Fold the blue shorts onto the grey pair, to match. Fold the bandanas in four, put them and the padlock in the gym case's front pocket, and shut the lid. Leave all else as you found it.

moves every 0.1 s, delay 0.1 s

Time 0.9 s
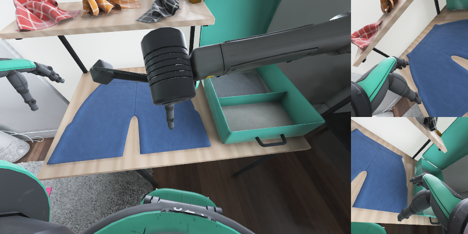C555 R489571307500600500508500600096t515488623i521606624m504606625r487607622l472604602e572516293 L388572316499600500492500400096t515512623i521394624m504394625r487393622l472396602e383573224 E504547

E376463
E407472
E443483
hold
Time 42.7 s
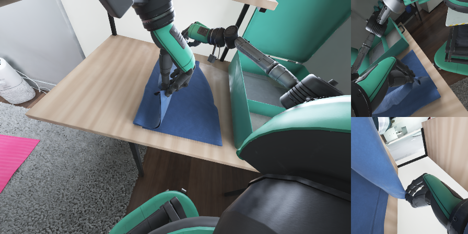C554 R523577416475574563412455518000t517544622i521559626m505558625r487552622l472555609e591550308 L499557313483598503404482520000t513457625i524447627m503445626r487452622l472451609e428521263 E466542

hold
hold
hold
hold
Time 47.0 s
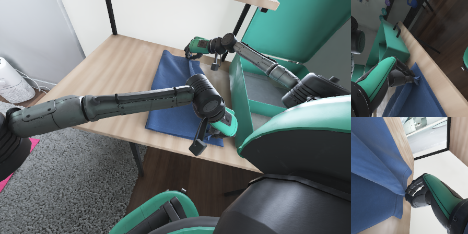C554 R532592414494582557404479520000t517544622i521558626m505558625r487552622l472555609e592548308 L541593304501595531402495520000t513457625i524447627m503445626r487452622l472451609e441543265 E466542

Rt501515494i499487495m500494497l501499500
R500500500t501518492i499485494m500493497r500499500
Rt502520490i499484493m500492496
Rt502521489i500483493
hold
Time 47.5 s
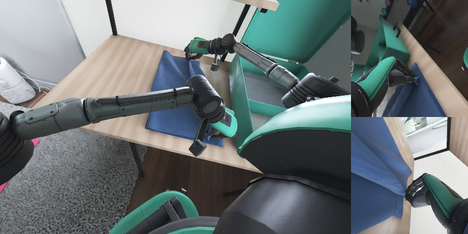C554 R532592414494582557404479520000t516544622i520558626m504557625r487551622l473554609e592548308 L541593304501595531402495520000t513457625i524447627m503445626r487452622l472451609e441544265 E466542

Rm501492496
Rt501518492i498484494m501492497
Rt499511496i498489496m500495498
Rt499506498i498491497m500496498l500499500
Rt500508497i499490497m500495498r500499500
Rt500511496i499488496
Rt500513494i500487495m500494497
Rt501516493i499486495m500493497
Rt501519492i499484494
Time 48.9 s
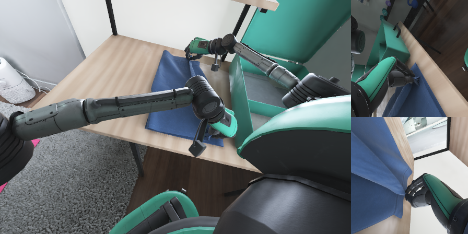C554 R533593414494582557404479520000t517543622i521558626m504557625r487554622l472556609e592548308 L542593304502595531402496520000t512459626i523447626m503445627r487450622l472448609e441544265 E466542

R503501499t498488502i500505500m500505500r500507500l500507500 L502500500499500498500t503504498i498497498m501499498r500493500l500494500
R502502498499499500500t499493501i500504500m500504500r500505500 L502500499499500498500t503500498i499500498m500500499r500498500l500499500
R503502499t500494500i500506500m500506500r500506500l500506500 L502500499499500497500t502506497i499493498m500493499r500493500l500494500
R503501499t500499500i500502500m500502500r500503500l500503500 L502500500500500497500t502504498i500496499m500496500r500497500l500497500
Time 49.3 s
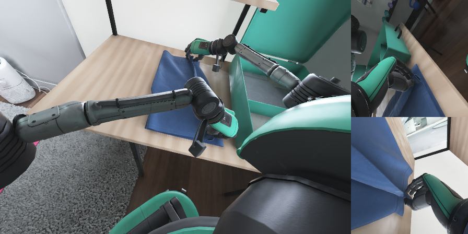C554 R534593413494582557404479519016t515531624i521561625m504562625r487562622l472564609e592548308 L543593304505595530402499520003t515463624i520444625m504445625r487444622l472442609e441545265 E466542

R503501499t500496500i500506500m500505500r500506500l500506500 L502501500500500498500t500508500i501492500m500492500r500492500l500493500
R503501498t500498500i500503500m500503500r500503500l500503500 L502501500500500498500t499505502i501495502l501493500
R503501498t500494500i500506500m500506500r500506500l500506500 L502501500500500498500t499509502i500491502m500491501r500491500l500491500
R503501499t500498500i500502500m500502500r500502500l500502500 L502500500500500498500t499504501i500496501m500495501r500495500l500495500
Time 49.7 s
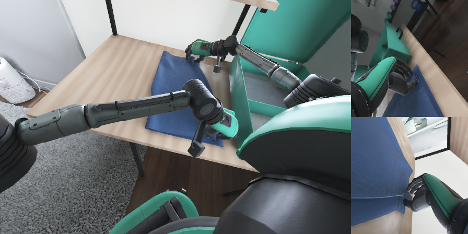C554 R535594413494582557404479519024t515527624i521567625m504567625r487567622l472569609e593548307 L544594304508595530402502520019t516471624i521436625m504436625r488436622l472434609e440547264 E466542

R502501499t500495500i500505500m500505500r500505500l500505500 L502500500499500498500t500506500i500494500m500494500r500494500l500494500
R502501499t500497500i500502500m500502500r500502500l500502500 L501500500499500498500t500501500i500500499m500499500r500499500l500499500
Rt501497500i500503500m500503500r500503500l500503500 Lt500503500i500497500m500497500r500497500l500496500
Li500498500
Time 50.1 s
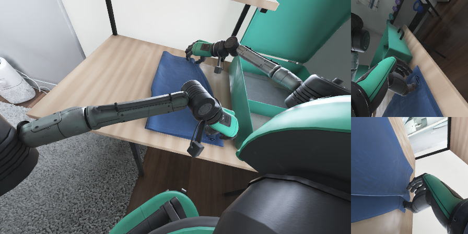C554 R536595413494582556404479519033t514523624i521571625m504571625r487572622l472574609e593548307 L545594304511595529402505520030t515476624i521431625m504431625r488430622l472429609e440548264 E466542

hold
Rt500499500 L501500500
hold
hold
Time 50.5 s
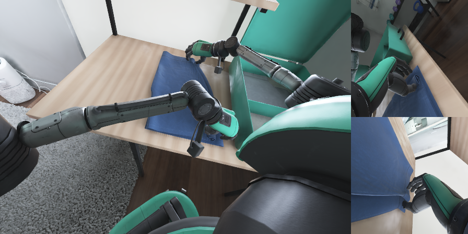C554 R536594413494582556404479519036t515522624i521572625m504572625r487573622l472575609e593548307 L545594304511595529402505520033t515477624i521429625m504429626r487428622l472426609e440548264 E466542

hold
hold
R501499500 L500499499
R503498500 L502498498
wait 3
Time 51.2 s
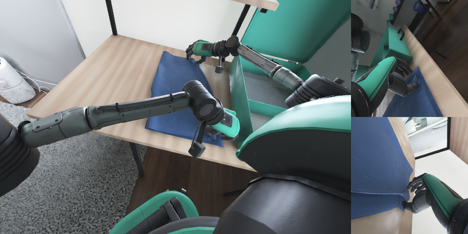C554 R537594413493582557404479519036t515521624i521572625m504572625r487573622l472575609e593548306 L545594304511595529402505520034t515477624i521429625m504429626r487428622l472426609e441548264 E466542

L500500500500500499500
R500499499 L500500500500500498500t500499500i500501500m500501500r500501500l500501500
R500498499 L499500500499500496500
R501497499t500499500i500501500m500501500r500501500l500501500 L499501499499500493500t500498500i500503500m500502500r500502500l500503500
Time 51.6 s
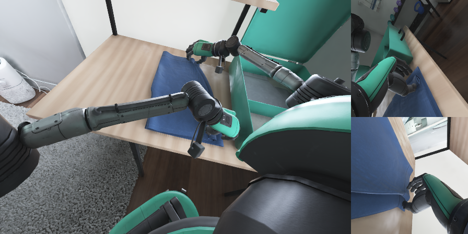C554 R537594413494582556404479519036t515521624i521572625m504572625r487573622l472575609e594548306 L545594304513595529402507520033t515477624i521429625m504429626r487429622l472426609e440549264 E466542

R501496499 L500502499498500490500t500495499r500506500l500506500
R500494499500501499500t500498500i500501500m500502500r500501500l500502500 L502502498498500487500t500498500i500502500m500503500r500503500l500502500
R500493498t500499500l500501500 L506501498497501487500t500497499i500502499m500502499r500505500l500505500
R500491496500500499500t500498500i500502500m500502500r500502500l500502500 L509499498497501488500t501492499i500505499m500503499r500504500l500504500
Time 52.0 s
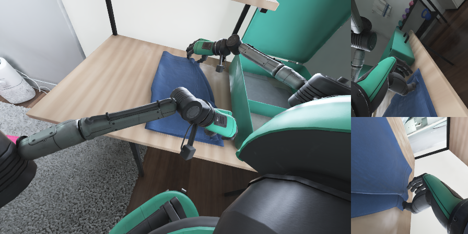C554 R537592412495582557404480520038t515520624i521573625m504574625r487574622l472576609e594547306 L546595303527593527405522520027t515474624i521432625m504432625r488433622l472431609e437555261 E466542

R501491494499500498500 L510495500498500491500t500499500i500501500m500501500r500501500l501501500
R500491492499500497500t500497500i500502500m500502500r500502500l500502500 L508491501498500494500t500499500i500501500r500502500l501502500
R499492490498500498500t500498500 L504486504498499498500t500503500i500499500r500499500l501500500
R500493489497501499500t500498500i500502500m500502500r500502500l500502500 L497483508497497502500t500504500i500497500m500498500r500496500l500497500
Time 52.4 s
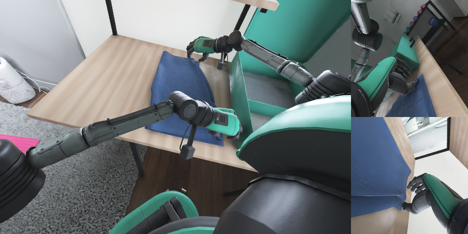C554 R537589410497583556403483520043t515518624i521575625m504576625r487576622l472578609e596543305 L550592303538590523408534519022t515471624i521434625m504433625r487436622l473434609e438561259 E466542

R500496487496502500500 L488482511497494503500t500506501i500495501m500496500r500493500l500493500
R500497486495503501500t500498500i500502500m500502500r500502500l500502500 L480484514496491503500e486478506
R500497485494505503500 L473488517495488503500t500504500i500496500m500496500r500495500l500495500e480477503
R500497485493506504500t500498500i500502500r500502500l500502500 L469491519495486503500t500502500i500498500m500498500e478481500
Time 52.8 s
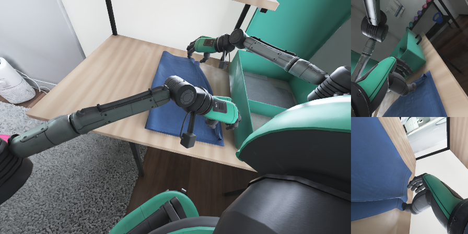C554 R537587404498586551404484524047t515516624i521577625m504578625r487578622l472580609e599539303 L544585309532592522405531508032t515477624i521430626m504429625r487430622l473428609e435555261 E466542

R501497485493506504500m500501500 L467491518495485502500t500503500i500497500m500497500r500497500l500496500e477486497
R501497485493506504500t500498500i500502500m500501500r500502500l500502500 L466492518495485502500r500498500e478488495
R501496486493506505500m500501500 L465492519495485502500t500504500i500497500m500497500r500497500l500497500e480488495
R501497485493506505500t500498500i500502500m500502500r500502500 L466492520495484502500t500502500e482487495
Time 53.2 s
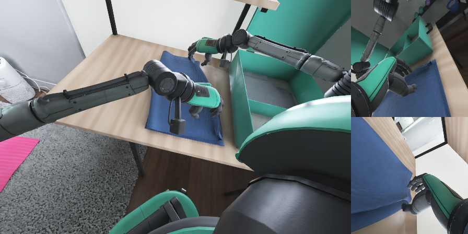C554 R538586397497591542408481535050t515514624i521579625m504579625r487580622l472582609e603533300 L530582316525595521405528485038t515479624i521427626m504426625r487426622l473424609e426548260 E466542

R501499485493506504500i500501500l500501500 L466492519495484502500t500504500i500497500m500497500r500497500l500497500e483488495
R501497486493506504500t500498500i500501500m500502500l500502500 L466492519495485502500t500502500e484487495
R501498485493506505500i500501500 L465493519495485502500t500504500i500497500m500497500r500497500l500497500e486488495
R501497485493506505500i500502500m500501500r500502500 L465492520495484502500t500502500e488488495
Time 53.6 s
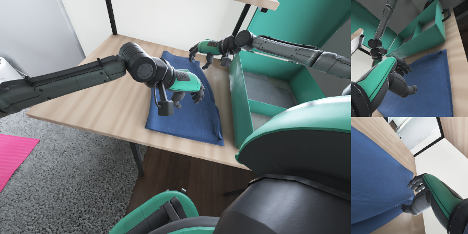C554 R538585391494594533413479545054t515512624i521581625m504581625r487581622l472584609e605527297 L516578324518597519410524462045t515483624i521423626m504423625r487423622l473421609e419543258 E466542

R501497485493506504500 L466491520495484502500t500503500i500497500m500497500r500497500l500497500e490488495
R501498485493506504500t500498500i500502500m500502500l500501500 L466492519495484502500e491488496
R501498485493506505500 L466492519495484502500t500503500i500497500m500497500r500497500l500497500e492488497
R501498485493506505500r500501500l500502500 L465493520495485502500e494489498
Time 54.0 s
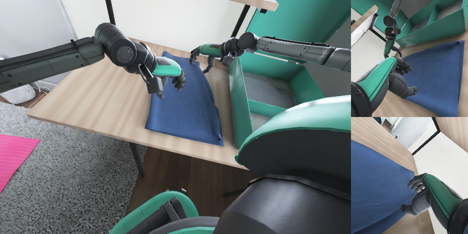C554 R538585385491596525419478554057t514511624i521583625m504583625r487583622l472585609e606521295 L501575332512598515421518441051t515486624i521420626m504420625r487420622l473417610e414538256 E466542

R501497486493505504500 L467492520495485502500t500503500i500497500m500497500r500497500l500497500e495489498
R501498487494505504500t501499500i500501500m500501500r500501500 L469492518495486502500e497490499
R501498489495504503500 L474494514496488501500t500503500i500497500m500498500r500497500l500498500e498492499
R501498492496503503500 L480495511498491501500
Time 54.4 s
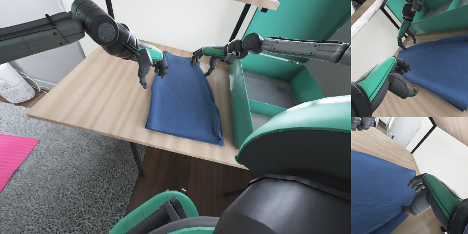C554 R538584378486598517425478562059t515510624i521584625m504584625r487584622l472587609e607516291 L487572340507599509435511425057t515489624i521417626m504417625r487417622l472414610e412534255 E466542

R501499494497502501500 L488497506499495501500i500499500
L494499503499497501500
hold
R500499500500500501500
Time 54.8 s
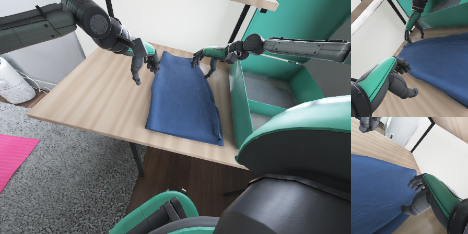C554 R538584377485598514427480565059t515510624i521584625m504584625r487584622l472587609e608514290 L482571342506600507441509420059t515491624i521416626m504416625r487415622l472413610e412532255 E466542

hold
hold
L500500500
R499501499
Re501501501 L500501500e502497499
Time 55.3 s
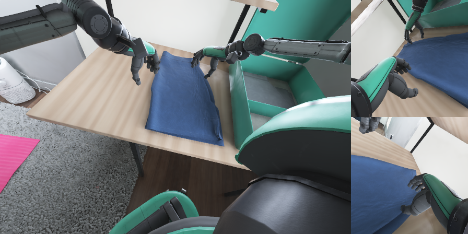C554 R538584377484598514427479565059t515510624i521584625m504584625r487584622l472587609e608514290 L482572342505600507441509420059t515491624i521416626m504416625r487415622l472413610e412532255 E466542

R500501500 Le503495498
Re501497502 Le504492497
R501502499e500497503 Le505493496
Re501496503 L500501500e506490496
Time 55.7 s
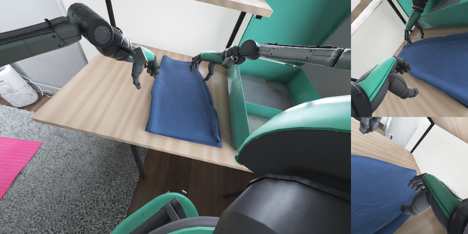C553 R537589378484598514427479565059t515510624i521584625m504584625r487584622l472587609e607518293 L481576344505600507441509420060t515491624i521416626m504416625r487415622l472413610e412535256 E466542

R500501499e500496503 Le507489495
Re500496503 Le507488495
Re500496502 Le508487495
R500501499e499497502 Le509488495
